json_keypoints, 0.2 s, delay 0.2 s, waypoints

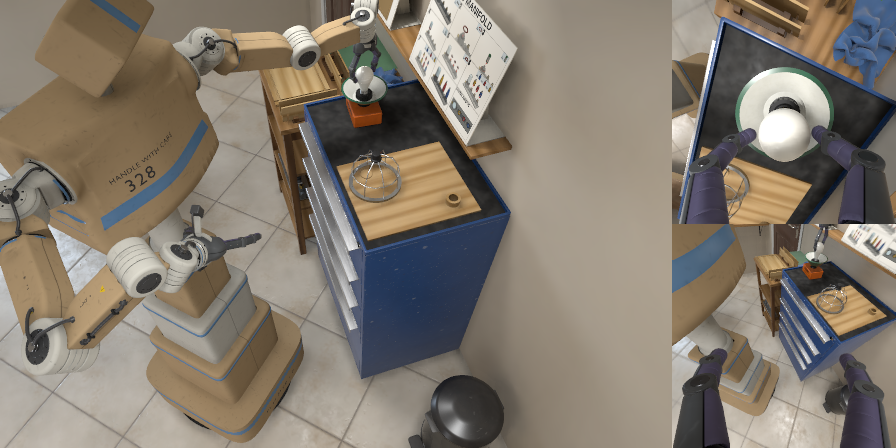R 316 -72 341, -24 73 -64, 94 34 4, 126, tips 0 -74 146, 0 74 147. L 238 758 175, -1 0 -100, 31 95 -1, 64, tips 0 40 146, 0 -40 147. Base. Camera 862 -518 1227, -31 52 -79, 88 48 -3
{"right": {"points": [344.7, -159.9, 417.0, 247.2, -96.8, 338.0, 384.5, -47.2, 343.1], "thumb": [0.0, -74.4, 146.1], "index": [0.0, 73.6, 146.7]}, "left": {"points": [239.1, 758.3, 294.7, 251.2, 797.6, 174.4, 224.9, 718.3, 174.9], "thumb": [0.0, 40.3, 146.0], "index": [0.0, -40.0, 146.5]}, "base": [0.0, 0.0, 0.000]}

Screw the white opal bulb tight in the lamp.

{"right": {"points": [344.3, -159.8, 417.1, 246.9, -96.6, 338.0, 384.2, -47.0, 343.4]}, "left": {"points": [239.4, 758.5, 294.0, 247.6, 785.8, 173.9, 228.8, 730.2, 174.2], "thumb": [0.0, 11.0, 139.0], "index": [0.0, 2.3, 133.4]}, "base": [-0.1, 0.1, 0.000]}
